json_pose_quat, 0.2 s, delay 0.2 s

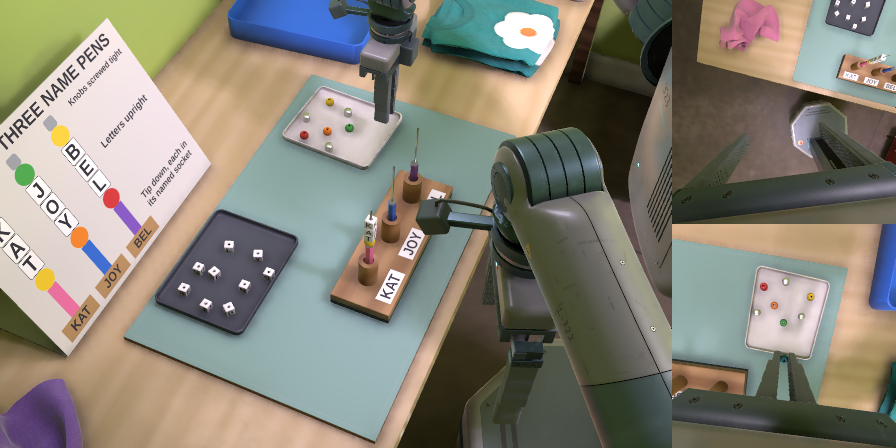R 468 -332 75, 1 0 -100, -38 -92 0, 15. L 363 298 333, 0 0 -100, 0 -100 0, 128. Base. Camera 513 771 1098, 2 -64 -77, -100 -3 0
{"right": {"position": [0.468, -0.332, 0.075], "rotation": [0.000, 0.981, -0.194, 0.003], "gripper": 0.015}, "left": {"position": [0.363, 0.298, 0.333], "rotation": [0.000, -1.000, 0.000, 0.001], "gripper": 0.128}, "base": [0.000, 0.000, 0.000]}

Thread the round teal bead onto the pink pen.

{"right": {"position": [0.480, -0.208, 0.156], "rotation": [0.001, 0.983, -0.185, -0.002], "gripper": 0.013}, "left": {"position": [0.364, 0.299, 0.332], "rotation": [-0.001, -1.000, -0.001, 0.001]}}
